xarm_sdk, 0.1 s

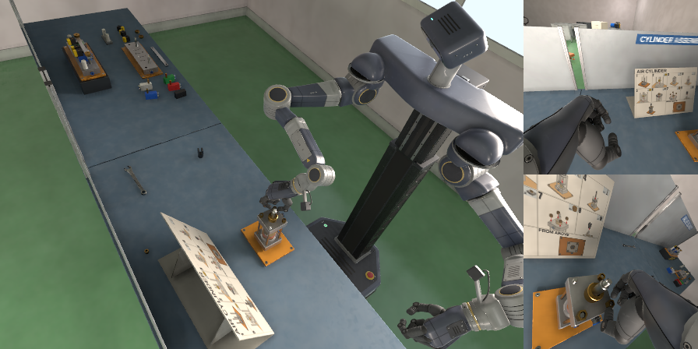R 487 -97 147, 0 0 -100, 69 -72 0, 9, tips 17 30 107, 18 64 108, 7 43 74, -10 41 66, -22 39 59. L 484 399 311, 10 -61 -79, -98 -18 1, 9, tips 18 -30 106, 18 -64 107, 6 -43 74, -10 -40 66, -22 -39 59. Base. Camera 999 371 1122, -44 -48 -76, -82 57 11
right.set_servo_cartesian([486.7, -97.4, 147.1, 179.8, -0.2, 43.8])
right.set_gripper_position(79)
right.move_thumb(17.2, 29.8, 106.6)
right.move_index(17.5, 64.3, 108.0)
right.move_middle(6.6, 43.1, 74.2)
right.move_ring(-9.7, 40.6, 65.6)
right.move_little(-21.7, 38.9, 59.3)
left.set_servo_cartesian([484.4, 398.9, 310.9, 179.6, -38.1, -79.6])
left.set_gripper_position(76)
left.move_thumb(17.7, -29.8, 106.3)
left.move_index(18.0, -63.8, 107.3)
left.move_middle(6.1, -43.2, 74.3)
left.move_ring(-9.9, -40.0, 65.7)
left.move_little(-21.5, -39.3, 59.3)
base.move(0.0, 0.0, 0.0)

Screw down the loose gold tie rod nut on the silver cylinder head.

right.set_servo_cartesian([487.2, -97.0, 146.6, 179.8, -0.1, 59.8])
right.set_gripper_position(80)
right.move_thumb(17.1, 29.7, 106.6)
right.move_index(17.8, 63.6, 107.2)
right.move_middle(6.6, 43.3, 73.6)
right.move_ring(-9.7, 40.6, 65.5)
right.move_little(-21.3, 38.9, 58.9)
left.set_gripper_position(78)
left.move_thumb(18.4, -29.9, 106.4)
left.move_index(17.5, -64.4, 107.3)
left.move_middle(6.0, -43.2, 74.7)
left.move_ring(-9.9, -39.9, 65.7)
left.move_little(-21.4, -39.3, 58.7)
base.move(0.2, 0.1, 0.0)
